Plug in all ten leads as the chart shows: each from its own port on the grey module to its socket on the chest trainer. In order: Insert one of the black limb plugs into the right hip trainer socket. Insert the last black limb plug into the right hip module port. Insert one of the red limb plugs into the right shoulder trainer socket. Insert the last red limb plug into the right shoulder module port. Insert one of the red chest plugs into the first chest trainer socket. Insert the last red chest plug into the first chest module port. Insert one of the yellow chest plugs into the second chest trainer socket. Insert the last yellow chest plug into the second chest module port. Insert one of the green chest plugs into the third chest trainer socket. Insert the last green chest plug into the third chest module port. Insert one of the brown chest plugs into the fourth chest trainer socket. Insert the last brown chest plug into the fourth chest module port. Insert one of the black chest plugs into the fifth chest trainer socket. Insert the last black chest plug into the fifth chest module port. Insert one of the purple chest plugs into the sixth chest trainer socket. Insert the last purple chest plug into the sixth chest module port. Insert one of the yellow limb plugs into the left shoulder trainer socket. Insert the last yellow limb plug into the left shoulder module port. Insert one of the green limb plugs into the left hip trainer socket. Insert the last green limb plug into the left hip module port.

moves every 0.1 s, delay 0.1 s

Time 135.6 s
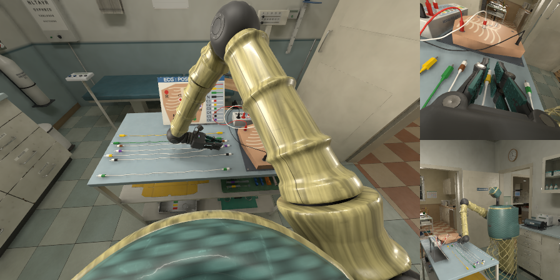C547 R515640376592538507508500400014e520514352 E492547

R516443500499501511500e550448479
R527453502499501515500e567452480
R534463502499500518500e579460481
R541473503498500521500e579461473
R549481503498500525500e569456458
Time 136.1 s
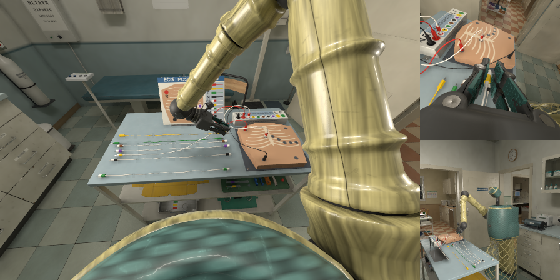C547 R524613377581558507508501400014e549489342 E492547

R554488503498500527500e562456448
R557493502498500528500e561464447
R559498503498500528500e563475450
R560500504498500528500e566485453
R560501503498500528500e569496457
